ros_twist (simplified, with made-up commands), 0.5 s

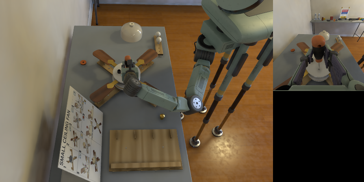R 701 -54 1040, -27 -90 -35, -96 29 -1, 32. Base. Camera 1072 824 2042, -27 -54 -79, -92 39 5

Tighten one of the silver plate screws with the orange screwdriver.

twist: {linear: {x: 0.001, y: 0.004, z: 0.003}, angular: {x: 0.29, y: -0.09, z: 0.01}}
gripper: {position: 0.029}
cmd_vel: {linear: {x: 0.000, y: 0.000}, angular: {z: 0.000}}
